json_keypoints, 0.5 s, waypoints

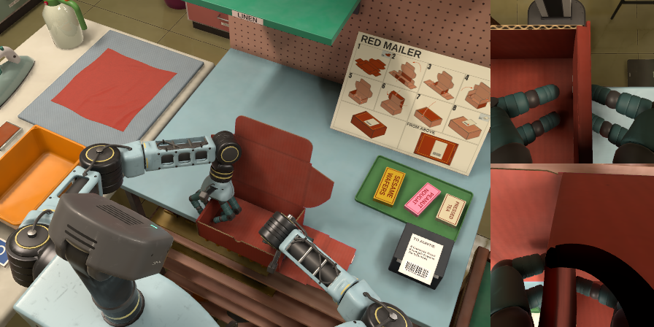R 489 -103 824, 40 3 -92, -6 100 0, 0, tips 19 -6 108, 19 9 108, -19 8 107, -19 -8 108. L 452 112 834, -45 1 -89, 1 100 0, 25, tips 19 21 109, 19 -21 109, -19 -21 110, -19 20 109. Base. Camera -118 -341 2011, 52 31 -79, 48 -88 -3
{"right": {"points": [440.4, -105.7, 933.9, 489.1, -112.5, 824.0, 487.9, -92.6, 824.0], "thumb": [18.5, -6.0, 107.8], "index": [18.6, 8.7, 107.7], "middle": [-18.6, 7.5, 107.4], "ring": [-18.6, -8.3, 107.8]}, "left": {"points": [505.9, 111.8, 941.1, 451.8, 135.2, 834.2, 451.5, 89.8, 834.0], "thumb": [18.6, 21.2, 109.0], "index": [18.6, -20.5, 108.6], "middle": [-18.6, -21.3, 109.6], "ring": [-18.6, 20.5, 108.8]}, "base": [0.0, 0.0, 0.000]}

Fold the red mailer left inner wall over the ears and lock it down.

{"right": {"points": [439.6, -107.1, 926.7, 489.0, -114.1, 817.1, 487.8, -93.9, 817.1], "thumb": [18.6, -4.4, 107.4], "index": [18.6, 5.7, 107.3], "middle": [-18.6, 6.1, 106.8], "ring": [-18.6, -7.3, 107.9]}, "left": {"points": [506.9, 118.1, 942.9, 452.2, 141.1, 836.1, 452.2, 95.2, 836.1], "thumb": [18.6, 21.4, 109.5], "index": [18.6, -20.6, 108.2], "middle": [-18.6, -21.1, 108.9], "ring": [-18.6, 20.8, 108.4]}, "base": [0.1, -0.2, 0.000]}
